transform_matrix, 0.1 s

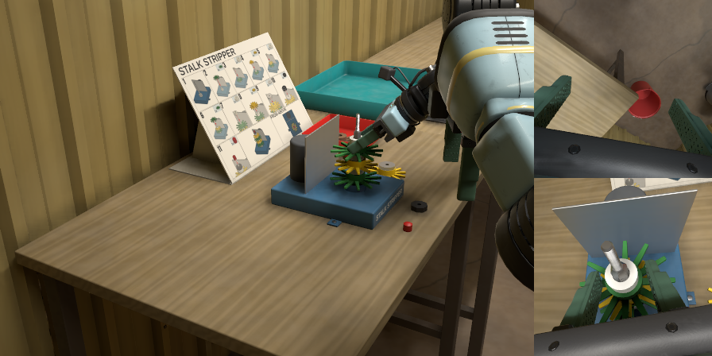R 546 -389 146, 73 -22 -65, -28 -96 2, 49. L 428 57 287, 0 0 -100, 0 100 0, 110. Base. Camera 586 820 629, 11 -90 -42, -99 -12 -2
right matrix: 0.628 -0.276 0.728 0.546 -0.167 -0.961 -0.220 -0.389 0.760 0.016 -0.650 0.146; gripper: 0.049
left matrix: -1.000 0.000 0.000 0.428 0.000 1.000 0.000 0.057 0.000 0.000 -1.000 0.287; gripper: 0.110
base: 0.000 0.000 0.000

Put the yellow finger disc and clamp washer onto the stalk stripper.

right matrix: 0.628 -0.277 0.728 0.546 -0.167 -0.961 -0.221 -0.389 0.760 0.018 -0.649 0.146; gripper: 0.054
